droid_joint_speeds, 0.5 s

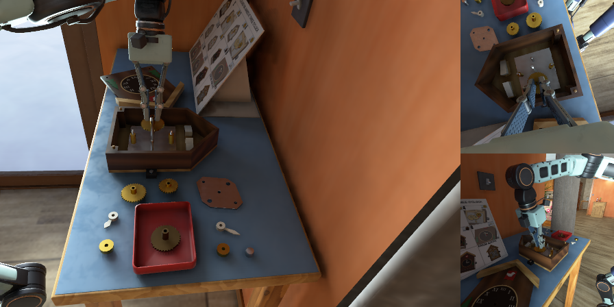R joints -8 74 64 67 -68 95 -11, 507 281 78, -7 -37 -92, -98 18 0, 11. Torso joints 364. Camera 426 -377 540, 32 68 -66, 94 -32 13

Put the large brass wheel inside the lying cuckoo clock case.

[-0.01, 0.05, -0.05, 0.01, -0.02, -0.06, 0.01, 1.00, 0.000]
